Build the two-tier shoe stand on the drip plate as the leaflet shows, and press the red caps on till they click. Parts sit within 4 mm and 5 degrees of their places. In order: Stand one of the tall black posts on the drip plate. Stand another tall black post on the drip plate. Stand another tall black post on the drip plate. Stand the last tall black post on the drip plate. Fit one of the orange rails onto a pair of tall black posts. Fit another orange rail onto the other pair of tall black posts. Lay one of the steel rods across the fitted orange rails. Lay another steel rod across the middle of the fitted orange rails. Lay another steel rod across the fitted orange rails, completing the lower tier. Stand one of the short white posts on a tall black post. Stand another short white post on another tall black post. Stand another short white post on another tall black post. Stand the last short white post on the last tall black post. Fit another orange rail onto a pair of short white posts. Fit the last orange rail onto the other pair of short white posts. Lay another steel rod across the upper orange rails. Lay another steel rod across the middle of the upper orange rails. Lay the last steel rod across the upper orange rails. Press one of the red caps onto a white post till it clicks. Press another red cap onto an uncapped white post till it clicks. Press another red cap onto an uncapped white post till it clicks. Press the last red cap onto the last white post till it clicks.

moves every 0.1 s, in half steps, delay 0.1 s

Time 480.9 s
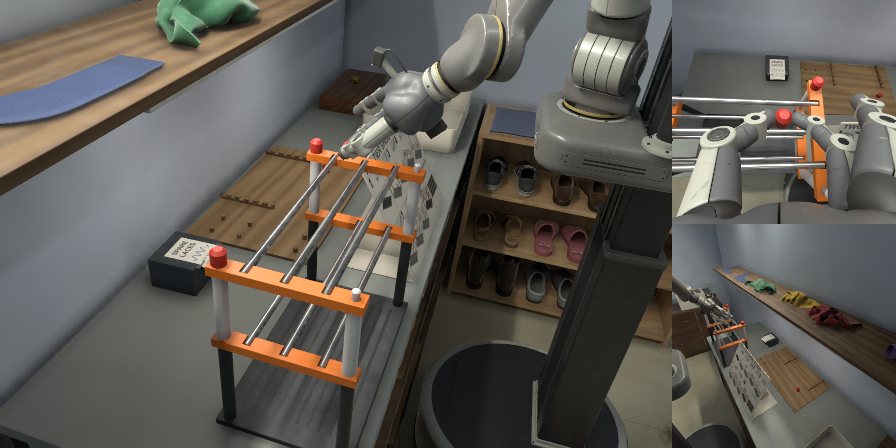C533 R511603466434570528533493594019t500477676i530596676m500520678r470596675e611493501

R504486395501486506500m500493497
R504486395501484506500
R503488398501484506500
R503488398501484506500m500493498
R502488396503484507500t500506498i500499500m500491497r500499500
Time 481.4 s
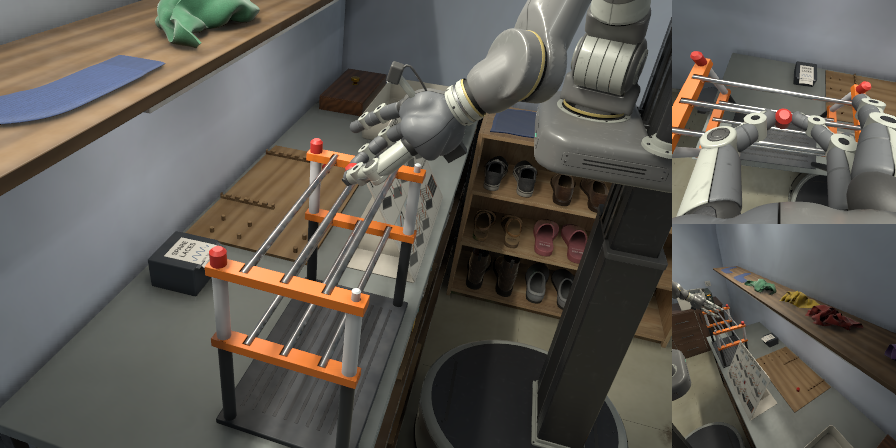C533 R512600437427566519520493598019t500477676i530597675m500520678r470597675e609499491

R502490396503486507500m500492497
R502492396501486508500t500507498m500490497r500499501
R502496396501484508500t500508497i500499501m500488496r500499501
R503500398501484508500t500509497m500487495e501538447
R504508400501486508500t500510496m500485494
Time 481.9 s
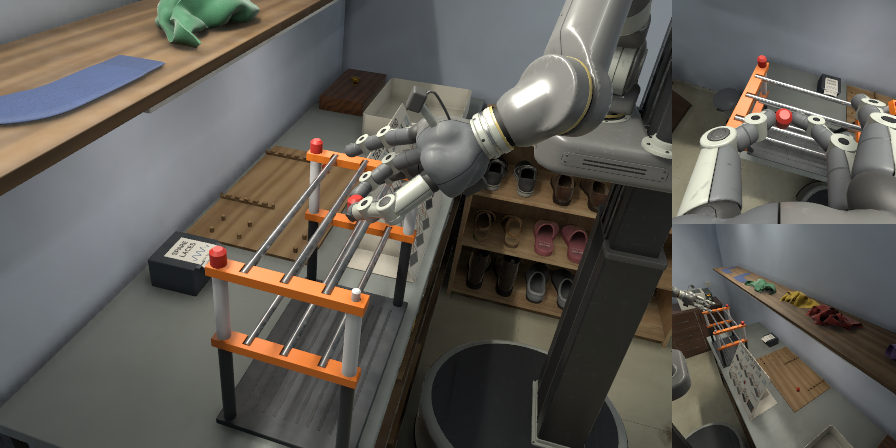C533 R512598408421561511507491599018t500478675i530596676m500520678r470596676e607508477

R504516409501488508500t500511496m500483493
R502528429501490508500m500483494r500499500
R502536449501492506500
R500540470
R500538485499496503500t500509497i500499500m500486495
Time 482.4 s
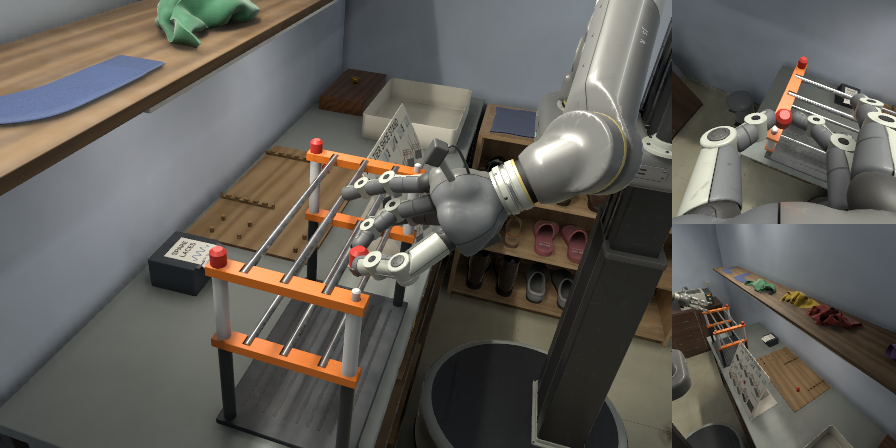C533 R513606390418556507501489599018t500478675i530595676m500519678r470594676e606520465

R499526494t500507498m500488496
R500514500t500504499m500493498
Ri500502499r500501500
Rr500502499
Ri500503499r500502499
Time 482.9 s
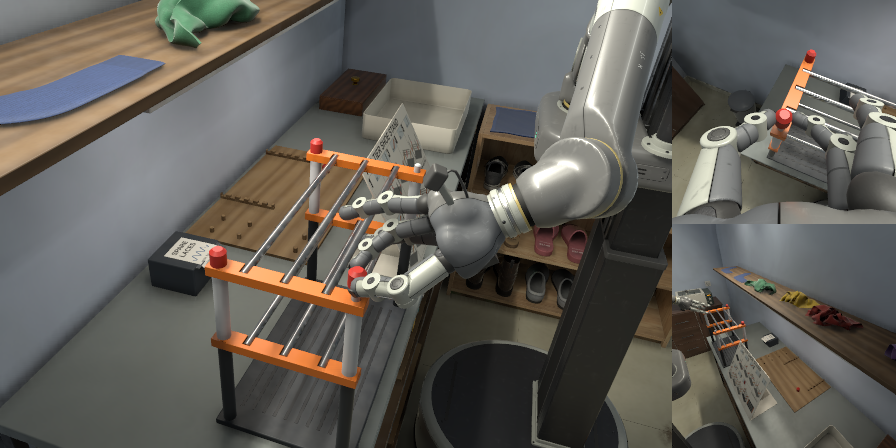C533 R513610389417555505499490599019t500478676i530596676m500520678r470596676e606522464

hold
R501500502
R501504502
R501510502
R501514502
R501516502
R500520500
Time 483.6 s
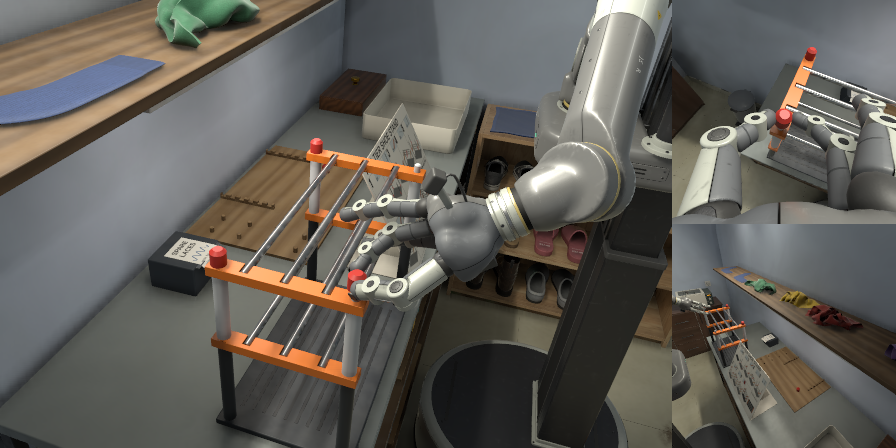C533 R513612390417556505499490599019t500478676i530597675m500520678r470597675e606523463

R500522500
R500514500
hold
Rt500505498m500492497r500501500
Ri500499500m500493497r500500501
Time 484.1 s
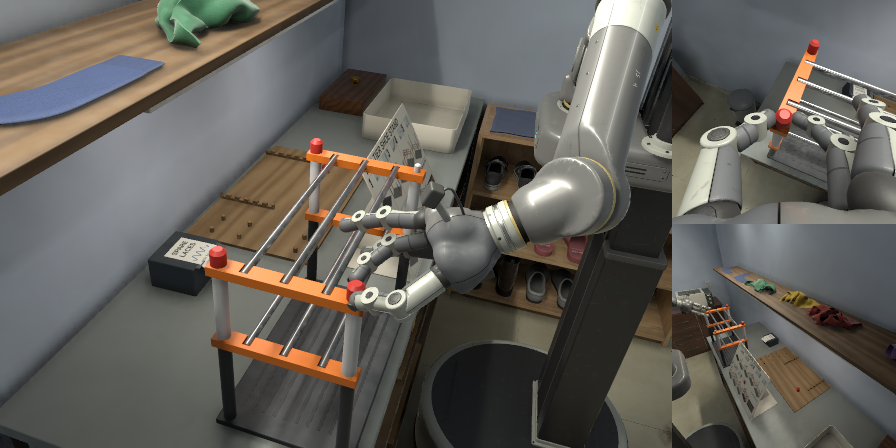C533 R513616390417555505499490599019t500478676i530597675m500520678r470597675e606525462

R500502500t500503499m500494498r500500501
Rt500501500i500501500m500498500r500499500
Rt500499500i500501500m500501500
Rt500498500m500502500
Rt500496500m500503500
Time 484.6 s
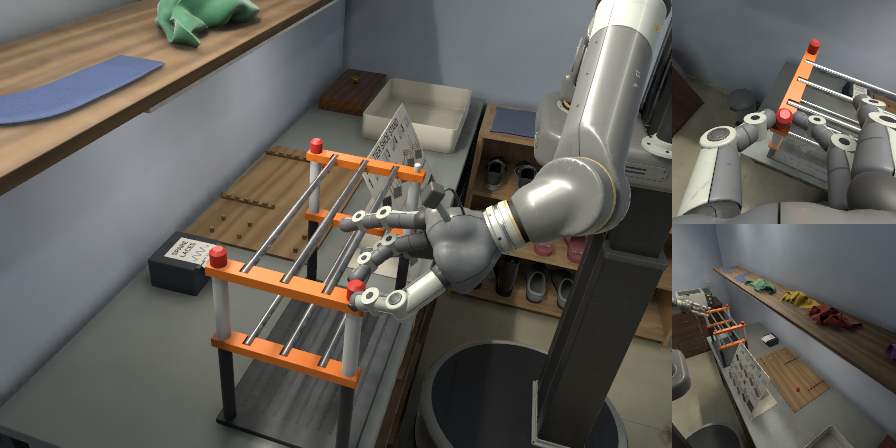C533 R513616390417556505499490599022t500477676i530598675m500522678r470596675e606525462

Rt500496500m500503500
Ri500505497m500503500r500505497
Ri500516491r500515492
R500496500i500516490r500517490
R500484500i500516489r500520487
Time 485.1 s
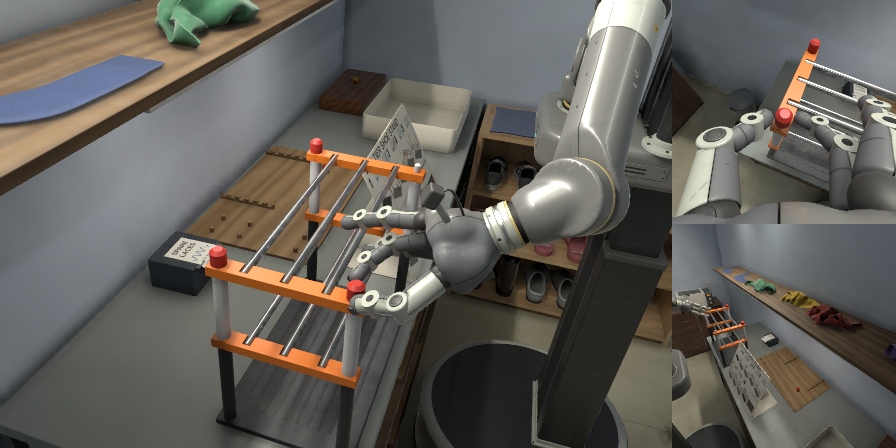C533 R513616389417556505499490599029t500473676i530610669m500525678r470608669e606525462

R498472501i500513490
R499466503i500511492r500510492
R498468501r500505495
R500480500r500504497
R500494500i500501499
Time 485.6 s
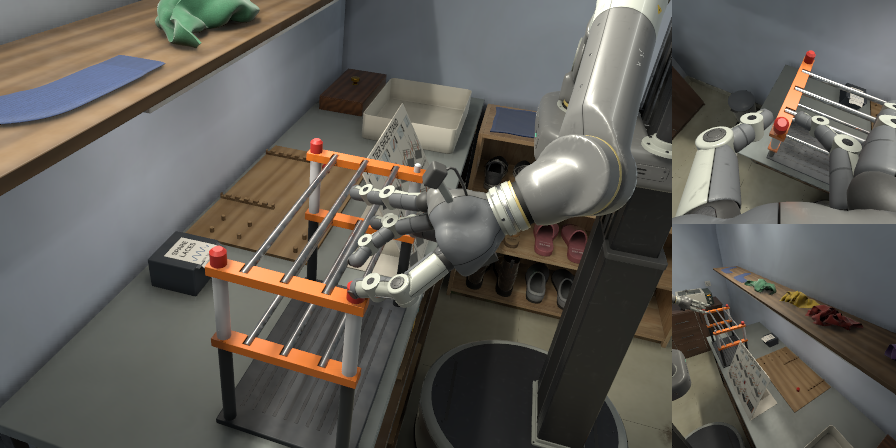C533 R513609390417556505499490599029t500473676i530623659m500525678r470624657e606521464

hold
hold
Rt500504500m500496500
Rt500505500m500495500
Rm500495500
Rt500505500m500495500
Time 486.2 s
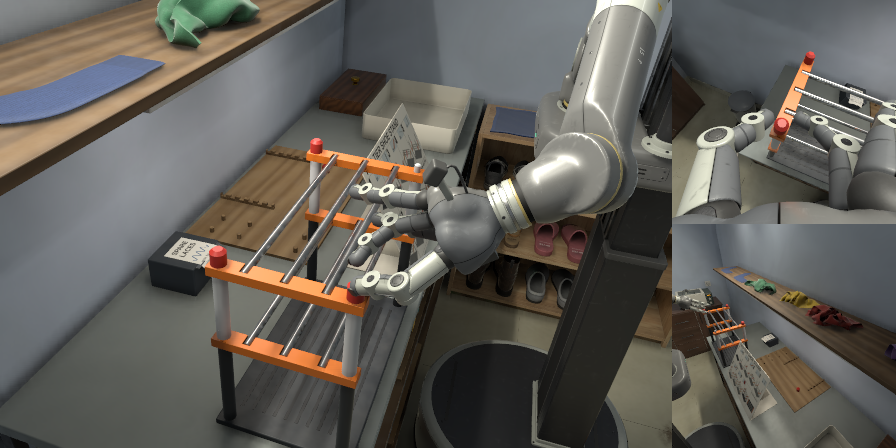C533 R513609390417556505499490599022t500476676i530623659m500522678r470625657e606522464

Rt500505500m500495500
Rm500495500
Rt500505500m500495500
Rt500505500m500495500
Rm500495500
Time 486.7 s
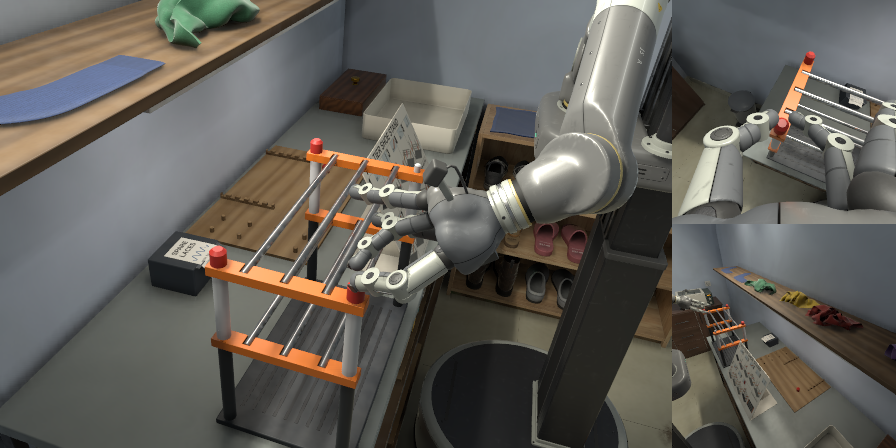C533 R513609390417556505499490599009t500482676i530623659m500515678r470625657e606522464

Rt500505500m500495500
Rt500505500m500495500
Rm500495500
Rt500505500
R501508502t500509496i500500499m500485493r500498501
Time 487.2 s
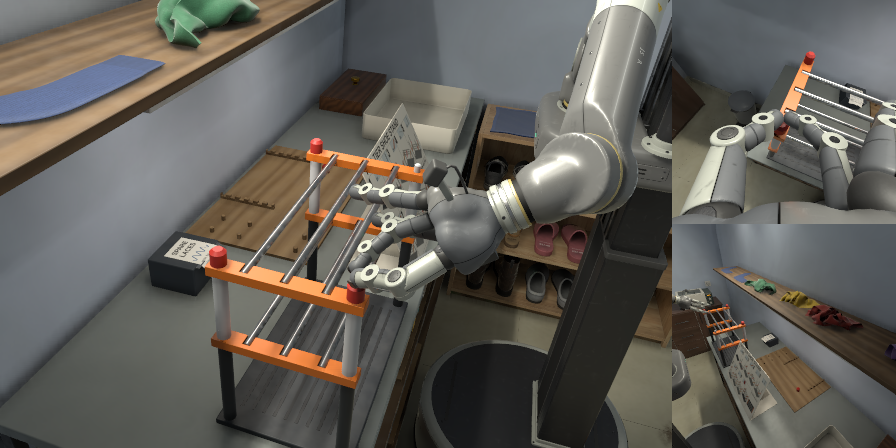C533 R513609390417556505499490599000t500488676i530623659m500509679r470625657e606522464

R501514502t500515493i500494505m500476487r500492507
R500518500t500509496i500489509m500484493
R500518500t500503499i500488509m500494498r500492506
R500520500t500501499i500495503m500496498r500492506
R500526500501500497500t500515493i500501499m500474486r500496503
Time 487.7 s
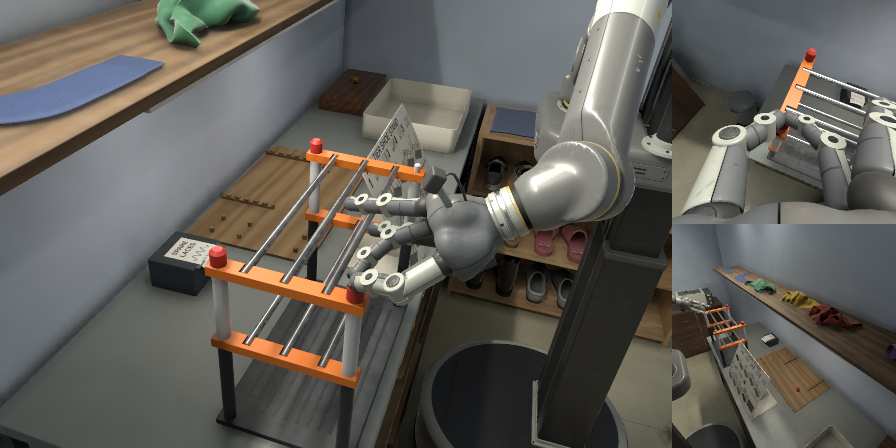C533 R513611390417555505499490600000t500490675i530610669m500508678r470615665e606523463

R500532500t500528483m500455468r500494504
R501538502t500537475i500497502m500445454r500494504
Rt500536476i500494504r500494504
R501536502i500493504r500493504
R500522500i500495503
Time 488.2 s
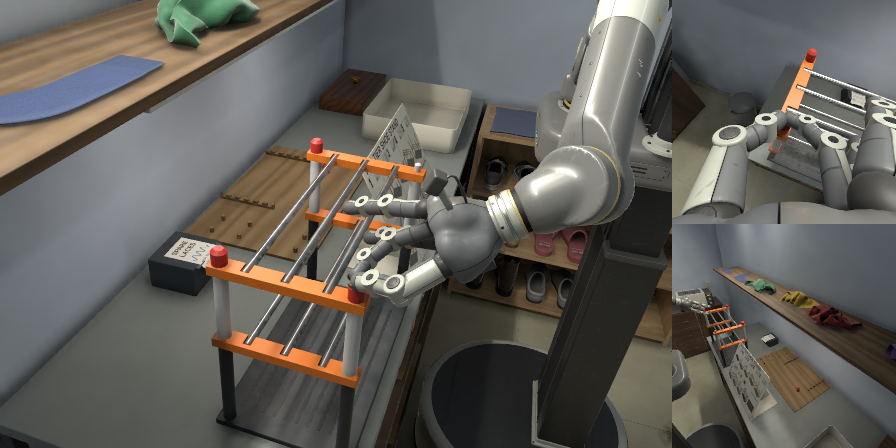C533 R513612390416554505499491600000t500492674i530608670m500508678r470607670e606524463

R500508500i500495502r500495503
R498492501i500495503r500495503
R499480503i500495502r500495502
R501482502i500495503r500497501
Ri500496502r500498501
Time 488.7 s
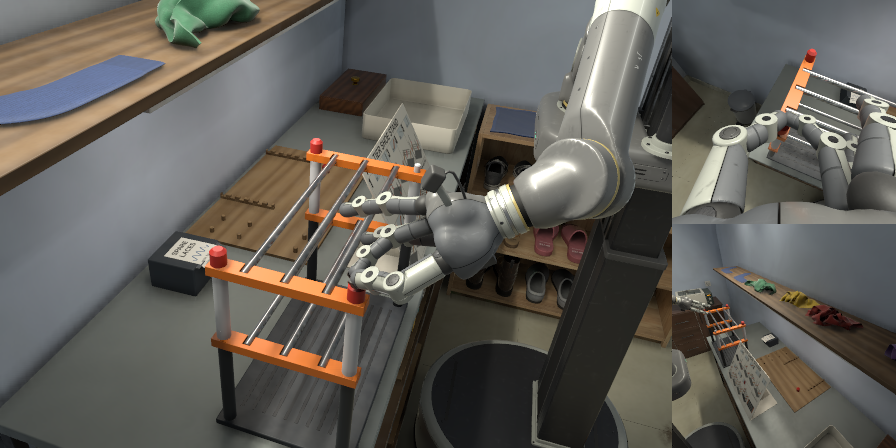C533 R513609390417556505499490599000t500493674i530600674m500508678r470599675e606522464

R500498500i500496502r500496501
Ri500498500
Ri500499500r500497501
Ri500499500
Rt500532479i500495502m500448458r500496502
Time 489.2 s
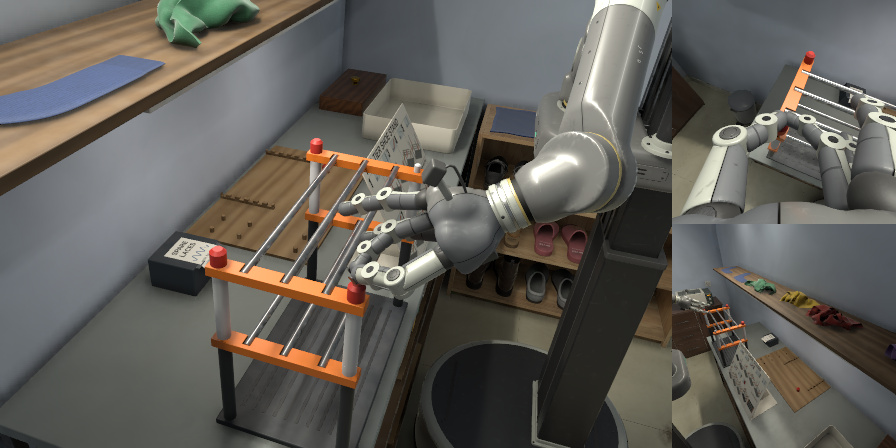C533 R513609390417556505499490599000t500493674i530596676m500508678r470595676e605521465

Rt500527483i500491504m500454466r500491504
R501498502t500522486i500491503m500461473
Rt500516490i500491503m500468480r500491503
Rt500511493i500491503m500476486r500491503
Rt500505496i500491503m500485492r500492502
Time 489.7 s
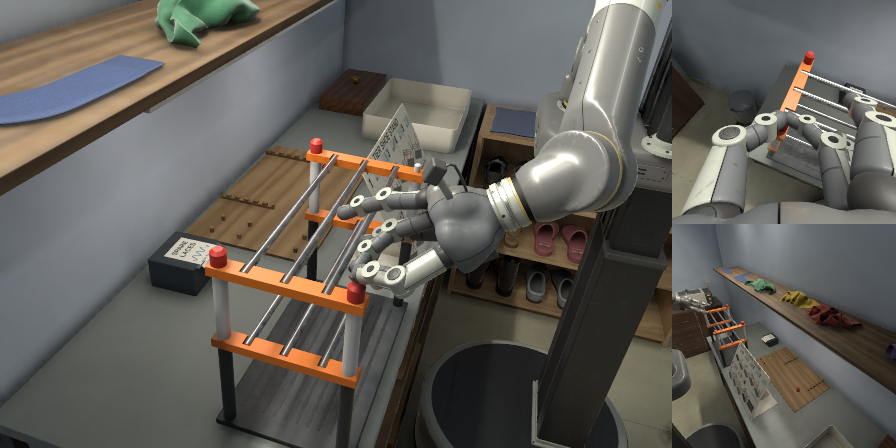C533 R513609390417556505499490599000t500491674i530585680m500507677r470585680e606521465

Rt500503497i500498501m500489494r500499500
Rt500492499i500518493m500504498r500518493
Rt500480501i500530486m500520501r500530487
R500500500t500477502i500531485m500526503r500539479
Rt500482502i500529482m500520503r500527483
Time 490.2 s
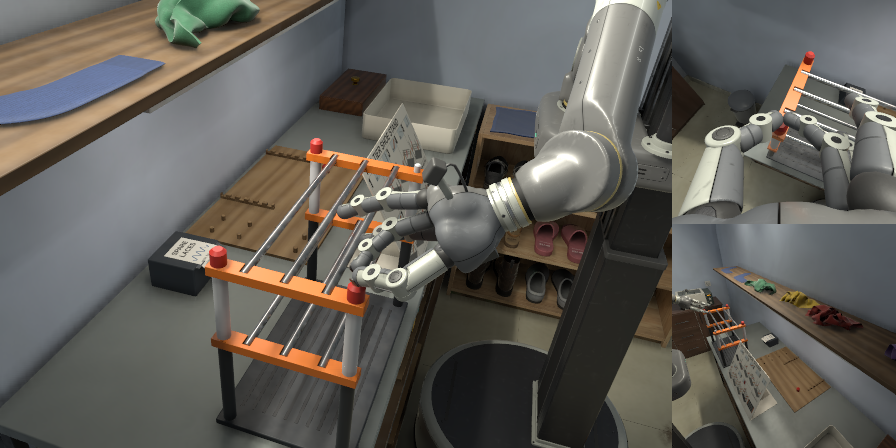C533 R513609390417556505499490599014t500479674i530600673m500517677r470601673e606521465

Rt500492501m500509501
Ri500511491r500505495
Rt500501501m500499500r500505496
hold
Rm500498500
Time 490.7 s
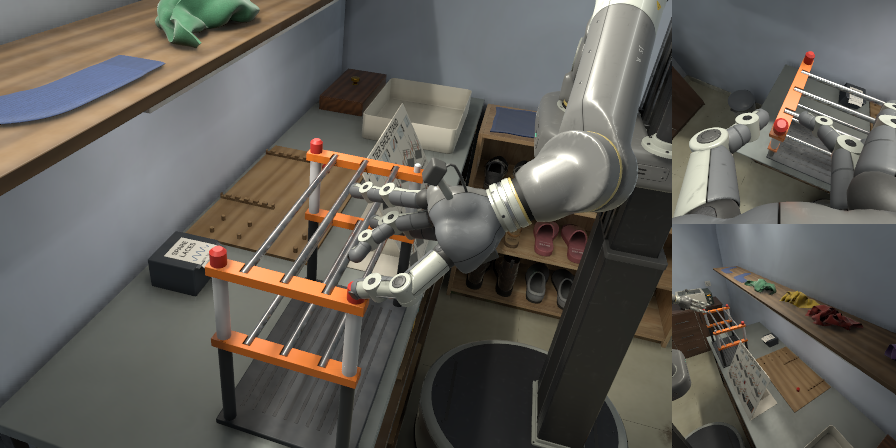C533 R513609390417556505499490599039t500468675i530624657m500530679r470620661e606521465

Rt500502500r500505496
hold
R500506500m500499499r500502498
R500520500
R500530500
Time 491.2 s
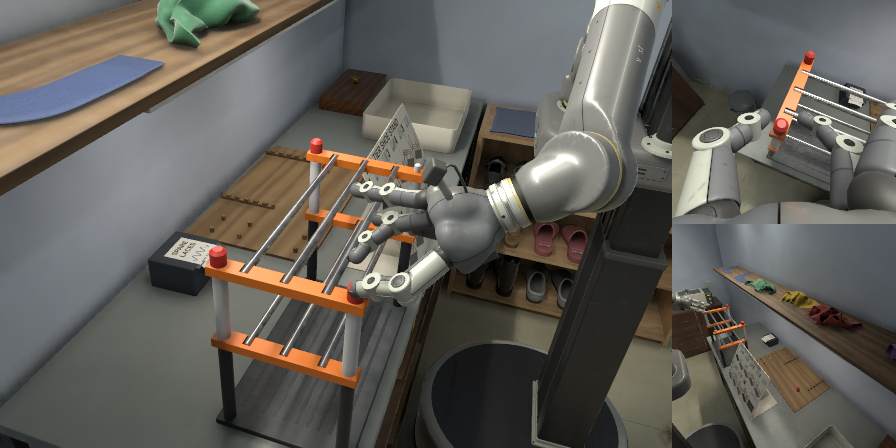C533 R513610390417556505499490599035t500469676i530625657m500528678r470625657e605522464

R501534502t500501500m500499500
R501524502
R500510500
hold
hold
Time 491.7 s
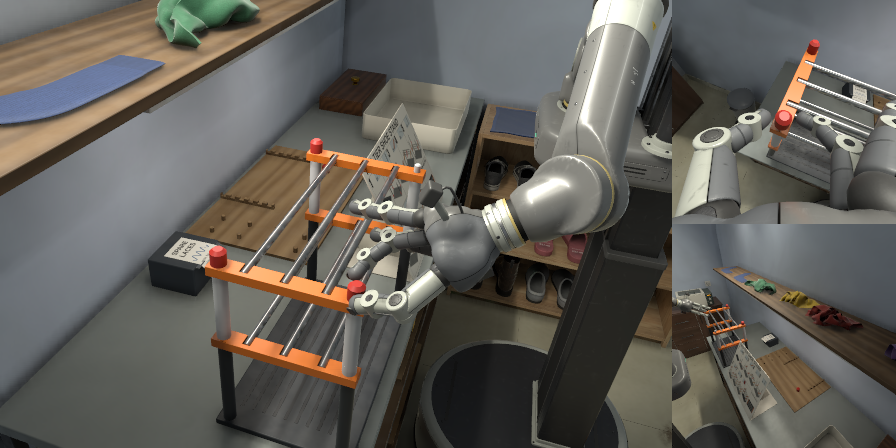C533 R513616390417556505499490599033t500470676i530625657m500527678r470625657e605525462

Rt500503500m500496500
Rt500511500m500488500
Rt500511500m500489500
Rt500501500m500497499
Rt500504498i500498502m500492496r500496503
R501500502t500508496i500494505m500485493r500493506
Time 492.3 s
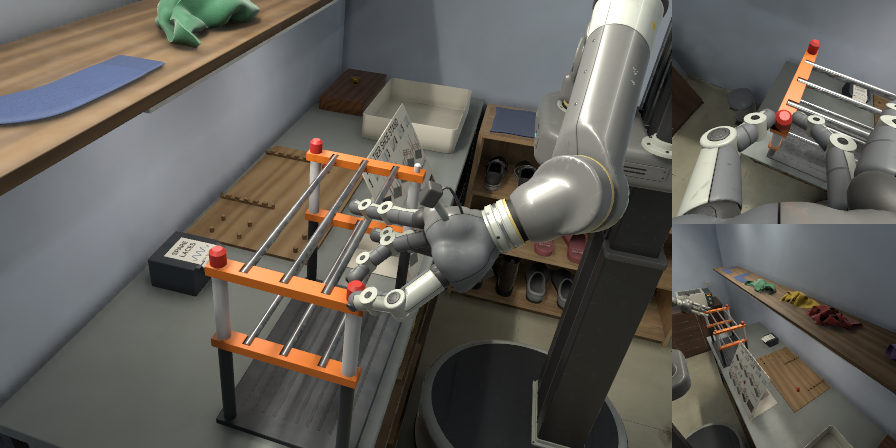C533 R513616390417556505499490599021t500476676i530625657m500521679r470625657e605525462

Rt500511496i500490508m500483493r500493506
Rm500484494r500492506
Ri500492506r500492506
Ri500492505r500492506
Ri500492505r500492505
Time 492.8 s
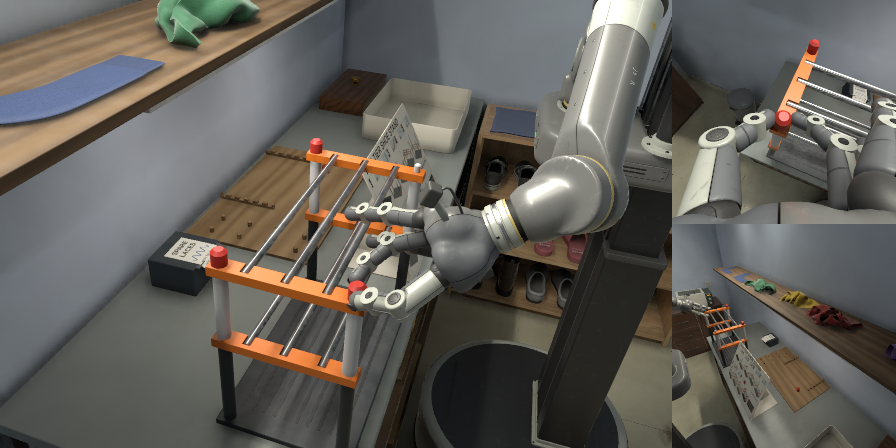C533 R513616390417556505499490599018t500477675i530614666m500519677r470613666e605524462

R500496500i500492505r500492505
R500490500i500492505r500492505
R501486502i500492505r500492505
R501490502i500493504r500493504
hold
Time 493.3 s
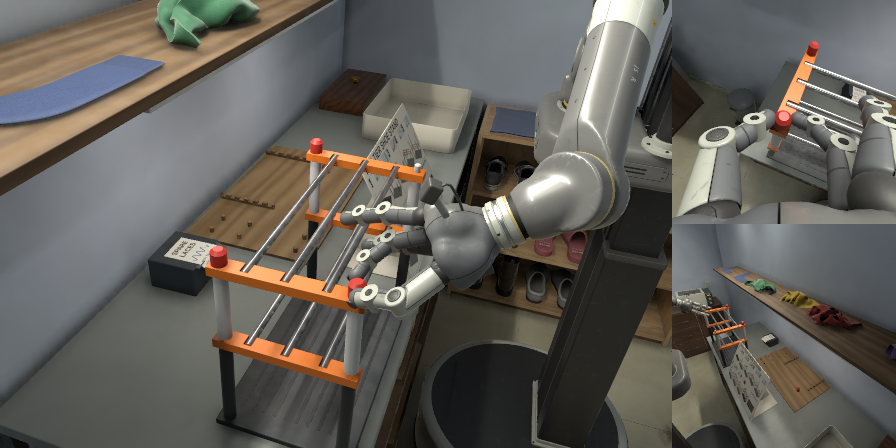C533 R513614390417556505499490599018t500477675i530601674m500519677r470602674e605524463

hold
R502504499t500508497m500488496
R503508501t500503499i500501500m500496499r500501500
R504506500t500499500m500501500
R504500500t500498500m500502500
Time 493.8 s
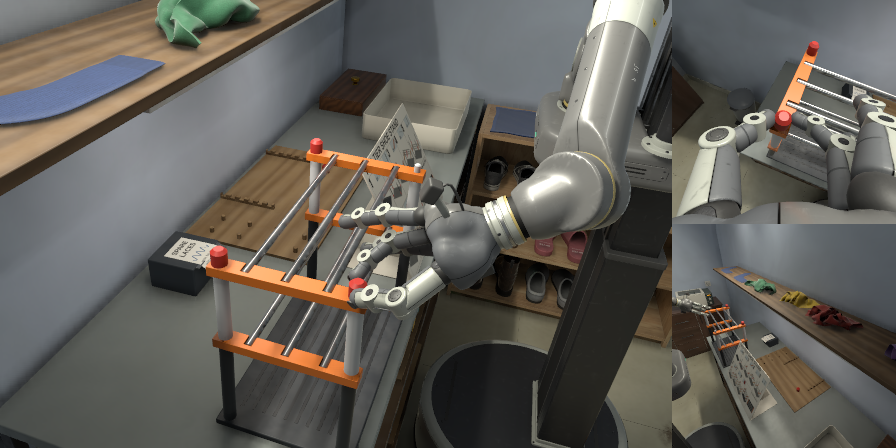C533 R513615390417556505499490599020t500477675i530599675m500520678r470599675e605524462

R515490500t500496500m500503500
R529480501t500496500m500504500
R541472499t500494500i500511493m500508500r500510493
R545470502t500495500i500517489r500512492
R541468513499504498500i500515490r500519487
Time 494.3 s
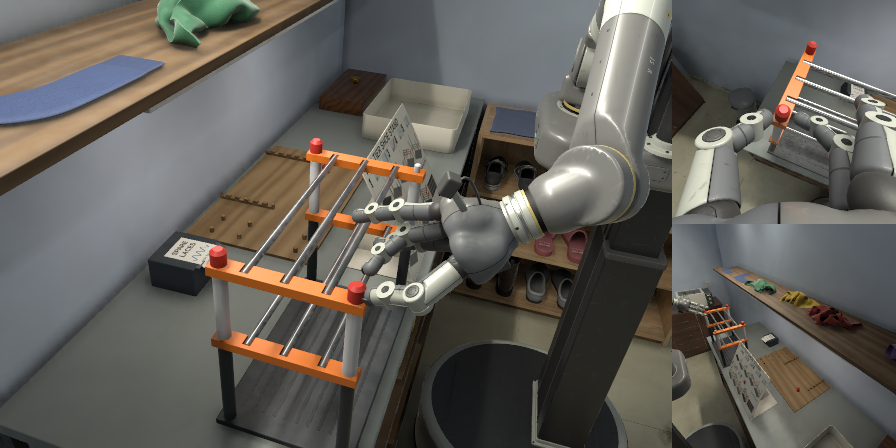C533 R520611389417556505499490599032t500471675i530604672m500526678r470604672e609519465

R533468529498506496500i500512491r500516489
R515470550498508495500i500510492m500501500r500512491
R500474570497512493500i500508493r500506494e511460539
R486480587497516493500t500499500i500505495r500503497
R475484596496516491500i500502498r500503497
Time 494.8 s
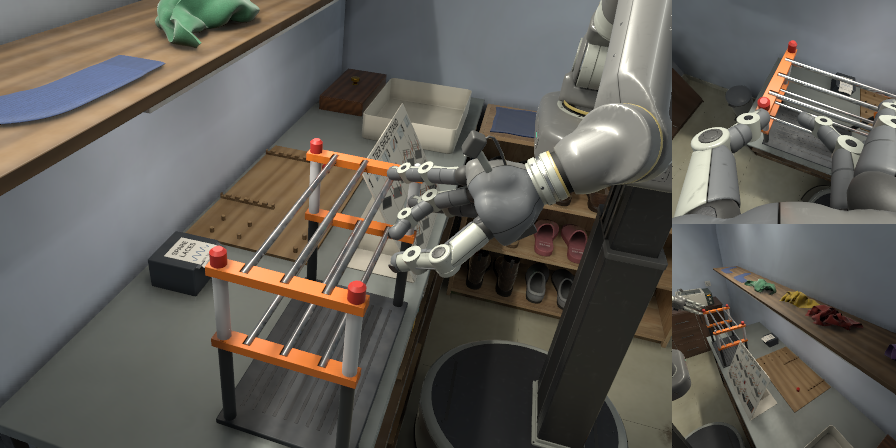C533 R525603402420559509506492600037t500469675i530623659m500529678r470622660e613508474

R466490602498518490500i500505496r500505496
R463494604498518490500i500505496
R464498601496518491500
R464498601497520493500r500501499
R464498601499520492500
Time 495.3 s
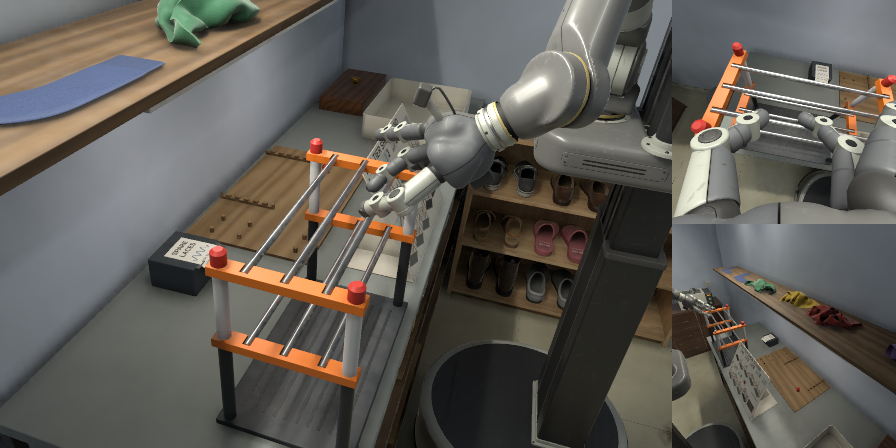C533 R516601430428566519522495598038t500468675i530624657m500529678r470625657e610500488

R464500601499518492500
R464502601497518493500
R464504601497520493500
R464506603499520494500
R466506602499518494500
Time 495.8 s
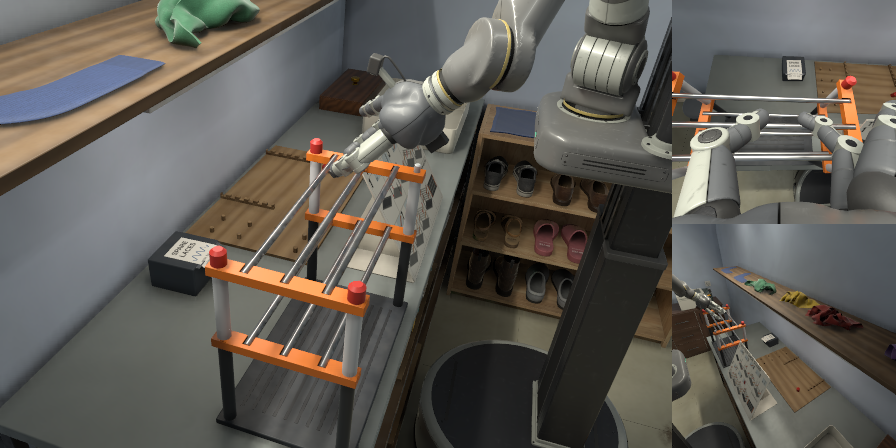C533 R506602458437571530538496592038t500468675i530624658m500529678r470625657e606497497

R468508601498518495500
R466508602498520495500
R468510601499520494500
R469512603499520494500e482502514
R473516603500520496500
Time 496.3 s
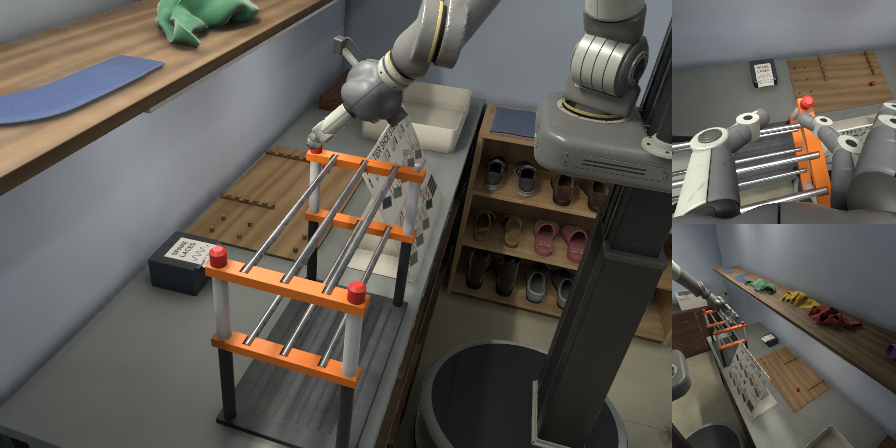C533 R497605487447575539554494584038t500468675i530623658m500529678r470625657e602496504

R477518602500520496500
R480522603500520496500
R482526602501520497500
R486532602501520497500
R491536600501520497500
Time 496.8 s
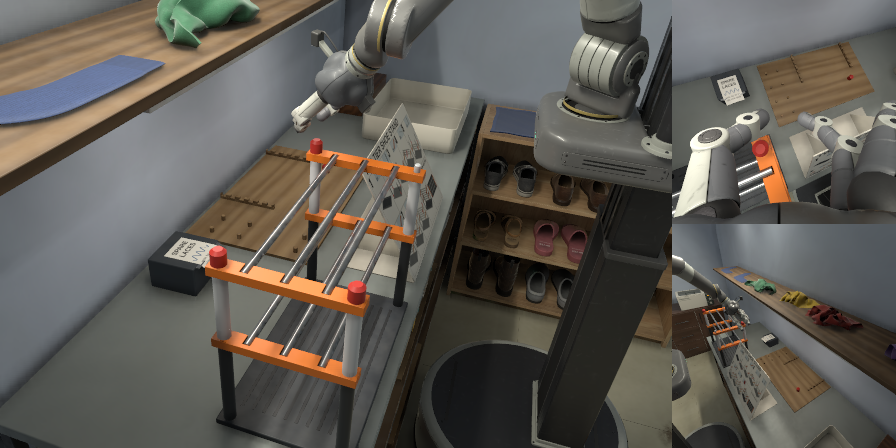C533 R492611515458577548569492572038t500468675i530623658m500529678r470625657e594498508

R494540601503520497500
R497542597504520498500
R501546596503520501500
R504550594503520501500
R506552593504518500500e460530498
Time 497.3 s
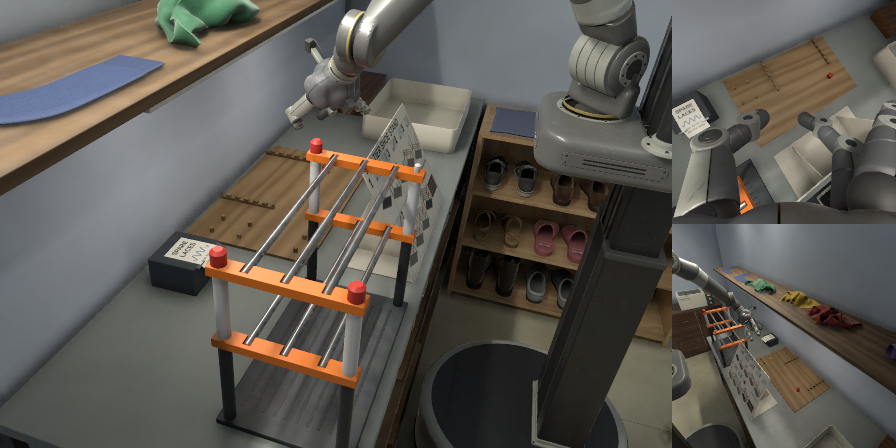C533 R491623543470577557581490557038t500468675i530623658m500529678r470625657e583504511

R508552593505518502500
R511554589505518502500
R512556591505518502500
R509556590505518502500
R511558589506518504500
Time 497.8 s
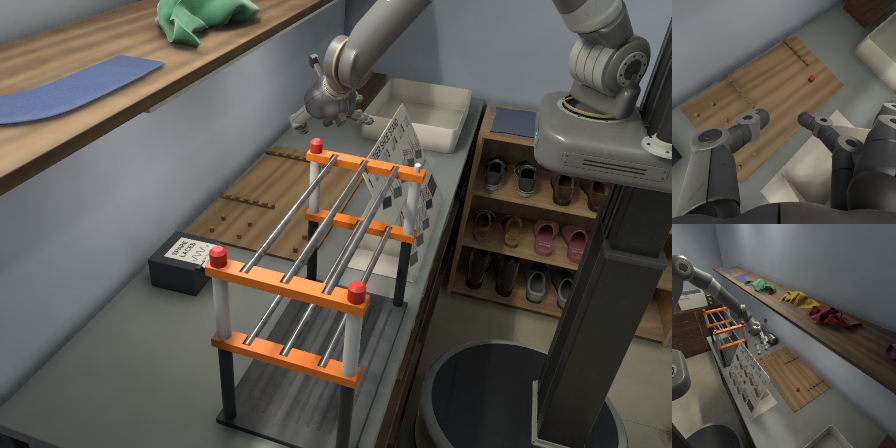C533 R494638568480573565590488541038t500468675i530623658m500529678r470625657e571515512

R513558588506518504500
R513558588506518504500
R513560588506518504500e453562508
R512562587506516504500e454568509
R512564582506514504500e454570516
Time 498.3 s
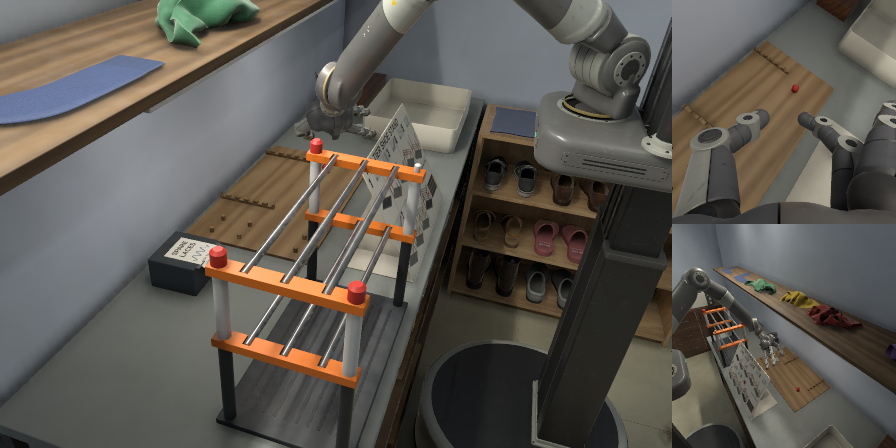C533 R497655593490569572596489524038t500468675i530623658m500529678r470625657e558532515

R512566582506514504500e457574521
R511568580506514504500e460578524
R510570577505512502500e465580529
R507566565503508503500
R505560552502504504500
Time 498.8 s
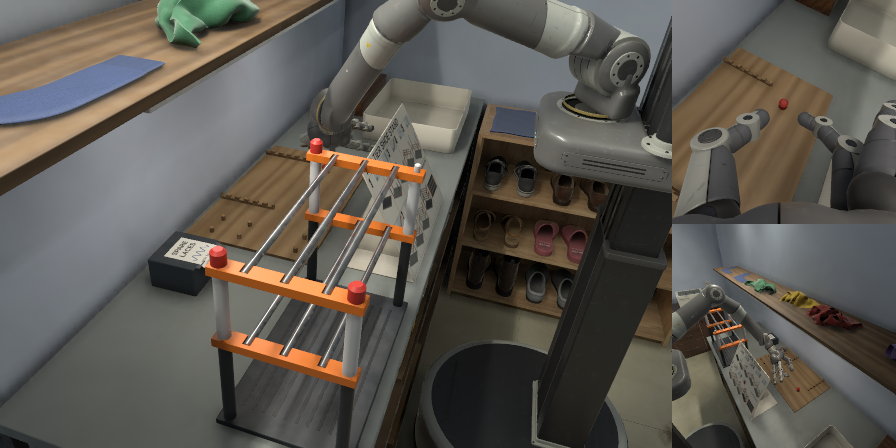C533 R500673615498565576599491511038t500468675i530623658m500529678r470625657e547553523

R503546536501502502500
R501532522
R499520512
R501512506
hold
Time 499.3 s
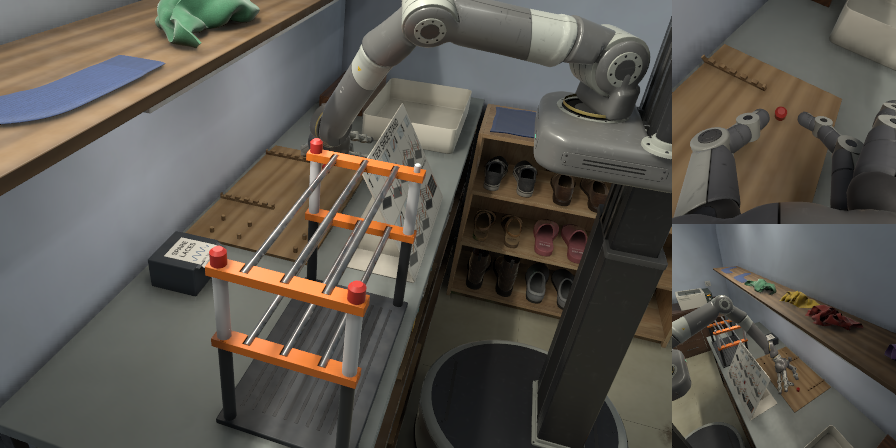C533 R500683623499565576599492509038t500468675i530623658m500529678r470625657e545561527

hold
hold
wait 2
R497500499
hold
hold
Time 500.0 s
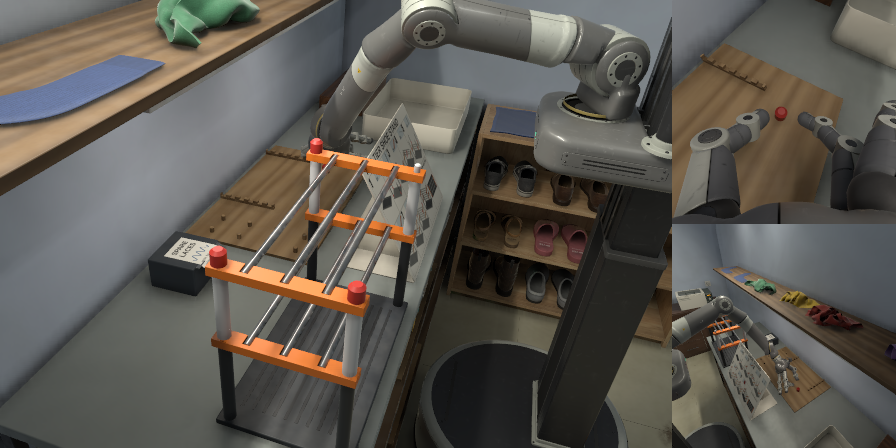C533 R500684623498565576599492509038t500468675i530623658m500529678r470625657e545561527

hold
R500520511
R500540520
R501548526
R498544525503500501500
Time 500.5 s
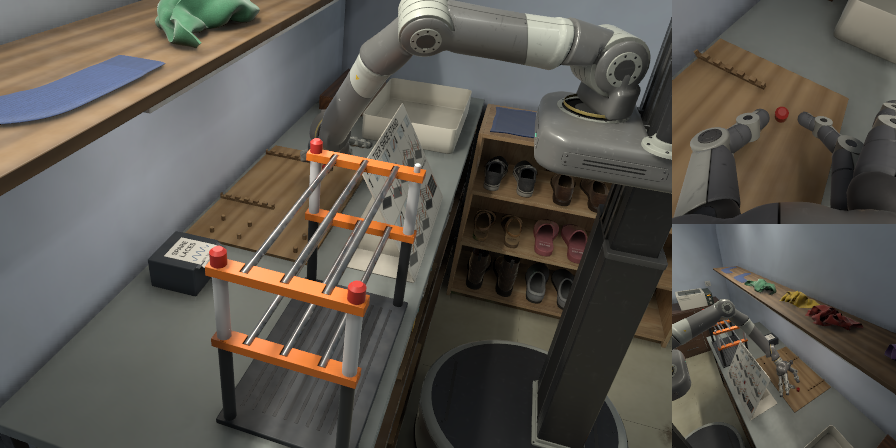C533 R500691626499565576599492509038t500468675i530623658m500529678r470625657e543568530

R500536520
R500530515
R500516509
hold
Rt500500501
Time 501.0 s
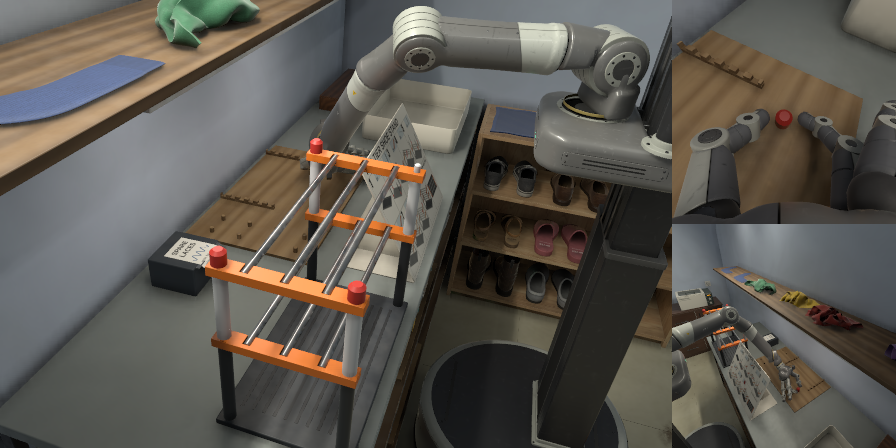C533 R500697630498564577599492509038t500468675i530623658m500529678r470625657e543575532

R500502500
Rt500503500m500497500
Rt500511500m500489500
Rt500512500
Rt500512500m500489500
Rt500503499i500501499m500496499r500499501
